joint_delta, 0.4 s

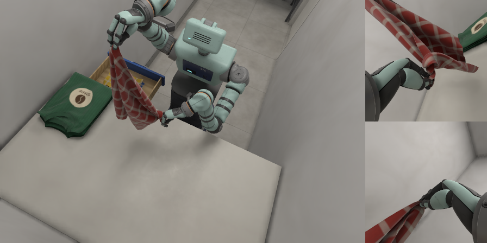R joints 158 44 -76 49 82 -95 73, 605 -141 1482, 74 -20 -64, 62 -16 77, 0, tips 12 38 105, 18 41 105, 4 37 104. L joints 83 13 -3 105 78 -125 45, 585 9 1090, 38 -21 -90, -61 67 -42, 0, tips 15 -39 103, 18 -44 106, 4 -30 101. Torso joints 134. Base. Camera 937 171 1898, -44 -11 -89, -42 90 10

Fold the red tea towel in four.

R500498500498499501500501t506537476i496475485m501489493 L499500501500500501498500t503470480i496528484m501505496 B500500500
